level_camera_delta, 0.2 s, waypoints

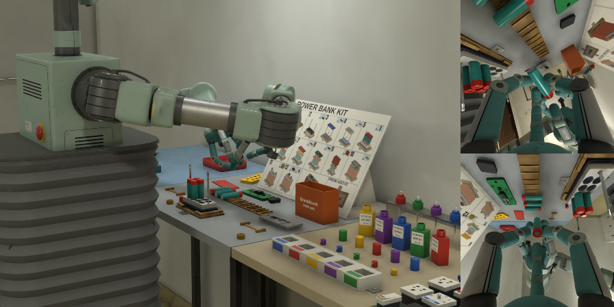R 33 419 2064, -37 70 61, -92 -36 -15, 25, tips 0 -21 146, 18 10 147, -18 10 146. L 5 452 2098, 37 71 -61, 85 0 52, 19, tips 0 21 146, 13 -9 145, -13 -9 145. Base. Camera 577, 0 20 98, 100 1 0

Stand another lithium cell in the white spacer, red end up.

R495508507501500501500t500500500i500500500m500500500 L500500500500500500485t500494498i498503499m503504498 B500500500
